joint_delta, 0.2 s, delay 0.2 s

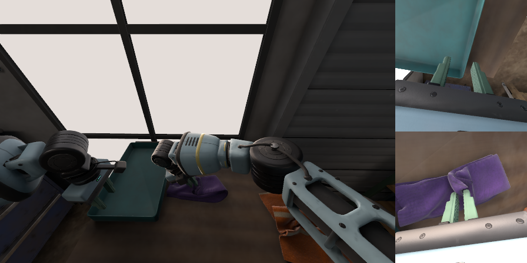R joints 106 -9 -105 64 81 -98 70, 490 19 39, 2 -42 -91, 8 -90 42, 11. L joints 100 66 -78 128 85 -94 -30, 388 288 131, -1 1 -100, -100 3 1, 40. Torso joints 428. Base. Head 0 38. Camera 189 0 551, 79 0 -61, 0 -100 0

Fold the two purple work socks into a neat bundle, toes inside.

R501504507508499506507508 L500500500500500500500500
